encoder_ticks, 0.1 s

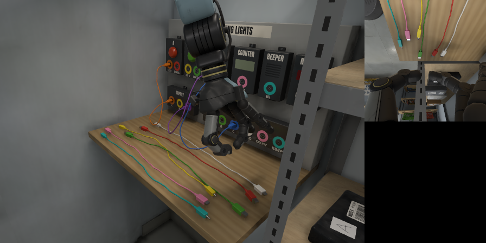R joints 4 48 -9 111 -48 18 34, 673 -218 153, 8 -37 -93, 100 6 6, 16, tips 0 -21 158, 30 124 157, 0 18 160, -30 122 159. Torso joints 741. Camera 255 -535 447, 57 71 -40, 79 -62 3
2089,2597,1942,3316,1499,2258,2430,16,0,-21,158,30,124,157,0,18,160,-30,122,159,741

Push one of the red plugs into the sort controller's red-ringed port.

2096,2673,1935,3243,1534,2259,2503,16,0,-21,158,30,124,157,0,18,160,-30,126,155,741
